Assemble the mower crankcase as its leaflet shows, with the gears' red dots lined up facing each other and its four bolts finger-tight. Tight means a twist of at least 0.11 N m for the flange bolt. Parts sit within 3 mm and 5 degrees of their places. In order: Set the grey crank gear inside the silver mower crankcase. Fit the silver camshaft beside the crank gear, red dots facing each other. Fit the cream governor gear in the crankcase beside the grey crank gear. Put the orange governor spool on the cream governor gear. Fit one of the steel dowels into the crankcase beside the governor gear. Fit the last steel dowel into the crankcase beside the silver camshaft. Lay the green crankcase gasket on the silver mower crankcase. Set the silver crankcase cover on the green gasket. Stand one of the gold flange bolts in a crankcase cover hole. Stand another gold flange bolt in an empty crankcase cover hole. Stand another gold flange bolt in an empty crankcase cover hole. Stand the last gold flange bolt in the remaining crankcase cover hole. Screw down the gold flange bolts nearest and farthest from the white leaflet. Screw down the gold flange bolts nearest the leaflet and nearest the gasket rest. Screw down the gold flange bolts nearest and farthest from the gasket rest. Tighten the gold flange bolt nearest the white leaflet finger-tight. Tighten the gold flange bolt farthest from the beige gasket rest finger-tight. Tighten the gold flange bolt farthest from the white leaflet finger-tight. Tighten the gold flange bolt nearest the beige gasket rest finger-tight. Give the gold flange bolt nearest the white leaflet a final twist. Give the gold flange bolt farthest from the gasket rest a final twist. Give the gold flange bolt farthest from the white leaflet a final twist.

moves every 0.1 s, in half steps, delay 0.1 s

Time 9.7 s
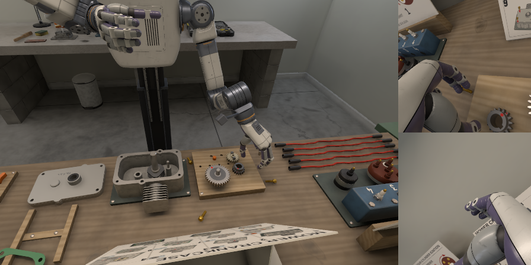C538 R476523371598495481482504402096t515488623i521606624m504606625r487607622l472604602e361493404 L551627374500600500424500565052t515487624i524420625m507419625r491459566l479461560e527620463

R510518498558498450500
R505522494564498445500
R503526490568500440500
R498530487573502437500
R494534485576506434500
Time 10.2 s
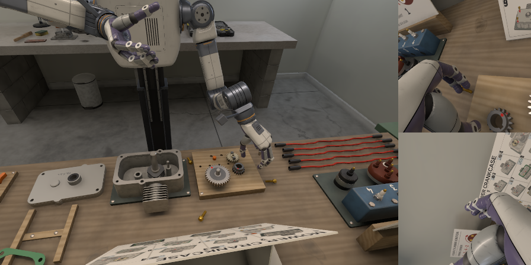C538 R478527369588463471498558418096t515488623i521606624m504606625r487607622l472604602e361509394 L551627374500600500424500565052t515487624i524420625m507419625r491459566l479461560e527620463

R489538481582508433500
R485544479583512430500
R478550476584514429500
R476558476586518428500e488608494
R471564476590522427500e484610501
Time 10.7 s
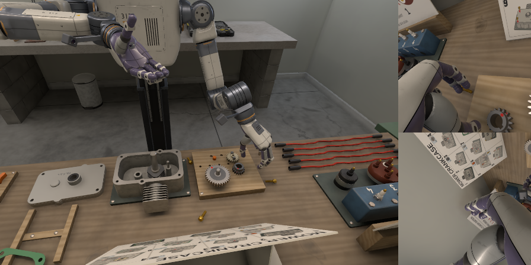C538 R473538362552454428545586478096t515488623i521606624m504606625r487607622l472604602e360538388 L551627374500600500424500565052t515487624i524420625m507419625r491459566l479461560e527620463

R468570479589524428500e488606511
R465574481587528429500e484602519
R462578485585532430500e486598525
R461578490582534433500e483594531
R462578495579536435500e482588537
